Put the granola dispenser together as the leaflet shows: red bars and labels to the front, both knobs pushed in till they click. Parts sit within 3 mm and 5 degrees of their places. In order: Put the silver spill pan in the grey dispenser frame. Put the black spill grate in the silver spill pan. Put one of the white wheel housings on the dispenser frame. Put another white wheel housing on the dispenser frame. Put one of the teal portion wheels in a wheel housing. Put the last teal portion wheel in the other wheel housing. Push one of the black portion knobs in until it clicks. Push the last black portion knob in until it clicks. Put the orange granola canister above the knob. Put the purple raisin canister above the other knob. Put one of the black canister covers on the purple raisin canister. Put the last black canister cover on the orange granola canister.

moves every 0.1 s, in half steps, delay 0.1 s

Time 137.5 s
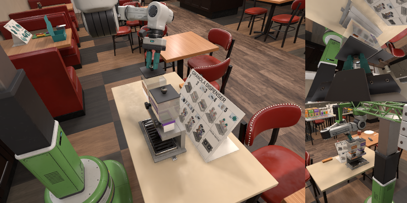C540 R494606428481591462590500457025e443558505

R501508496
hold
hold
R500498500
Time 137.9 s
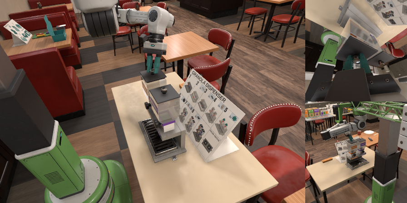C540 R494608427482590461591500458025e444561505

R500500500
R500504502
R502508502
R500510500
R500512500
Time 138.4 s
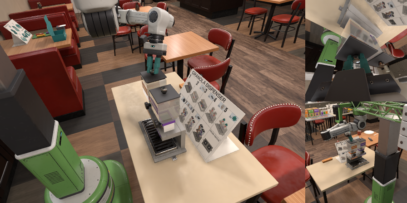C540 R494610427482590461591500458025e444561505

R500512500
R500512500
hold
R500502500
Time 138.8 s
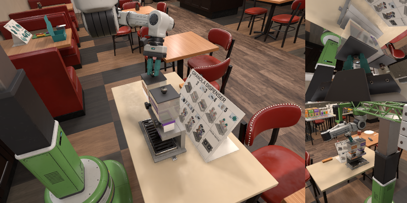C540 R494612427482590461591500458025e443563504

hold
hold
R500500500502500500518
hold
hold
